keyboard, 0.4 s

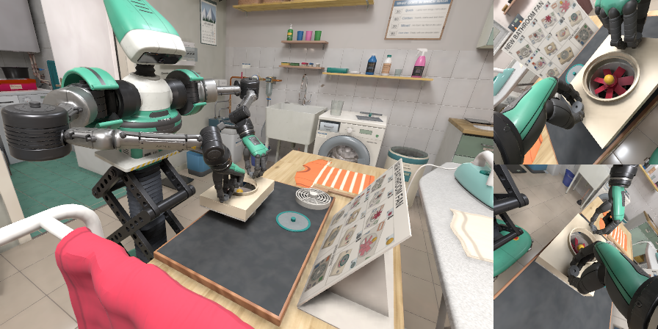R -50 367 644, 0 100 -1, 36 1 93, 17, tips 14 31 123, 23 64 125, 5 63 124, -10 40 60, -21 40 55. L 41 368 821, -1 100 0, -68 0 74, 17, tips 16 -30 124, 24 -62 125, 6 -63 125, -10 -40 61, -21 -40 55. Base. Camera 498, 2 38 93, 100 -5 0

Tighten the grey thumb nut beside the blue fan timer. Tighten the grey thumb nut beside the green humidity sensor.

R> e23 x15 thumb 0 -1 1 index 1 1 1 middle 1 0 1 ring 0 0 -1 little 0 2 -2 L> e23 x15 thumb -1 3 2 ring 0 0 -4 little -1 0 -2
